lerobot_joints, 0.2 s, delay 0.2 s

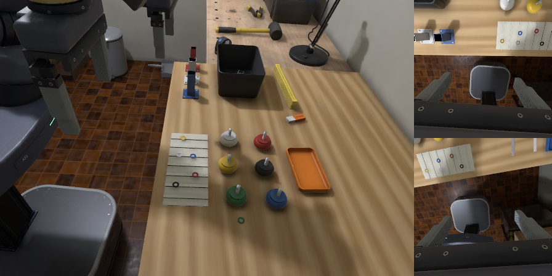R joints -9 17 10 78 -22 92 19, 453 -194 315, 0 0 -100, 0 -100 0, 110. L joints -21 29 0 76 -19 83 24, 499 123 252, 0 0 -100, 0 -100 0, 110. Torso joints 506. Camera 625 -492 551, -1 71 -70, 100 7 7
{"right_j1.pos": -9.3, "right_j2.pos": 16.8, "right_j3.pos": 10.0, "right_j4.pos": 77.6, "right_j5.pos": -21.8, "right_j6.pos": 92.4, "right_j7.pos": 19.4, "right_grip.pos": 100, "left_j1.pos": -20.7, "left_j2.pos": 29.1, "left_j3.pos": -0.4, "left_j4.pos": 75.5, "left_j5.pos": -18.7, "left_j6.pos": 82.9, "left_j7.pos": 23.9, "left_grip.pos": 100, "t1.pos": 506.0}

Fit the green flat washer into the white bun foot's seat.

{"right_j1.pos": -9.8, "right_j2.pos": 18.6, "right_j3.pos": 10.1, "right_j4.pos": 73.2, "right_j5.pos": -22.1, "right_j6.pos": 95.2, "right_j7.pos": 18.4, "right_grip.pos": 64, "left_j1.pos": -20.1, "left_j2.pos": 28.3, "left_j3.pos": -0.6, "left_j4.pos": 74.8, "left_j5.pos": -18.7, "left_j6.pos": 84.2, "left_j7.pos": 22.6, "left_grip.pos": 100, "t1.pos": 506.0}
